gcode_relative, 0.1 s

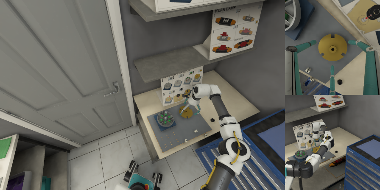R 739 -161 58, 0 0 -100, 81 -58 0, 128, tips 0 -70 200, 61 35 200, -61 35 200. Base. Camera 185 22 919, 53 23 -82, 39 -92 -1

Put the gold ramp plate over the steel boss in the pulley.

G91 G1 X0.3 Y0.7 Z-7.1 A0.0 B0.0 C0.0 S128.2
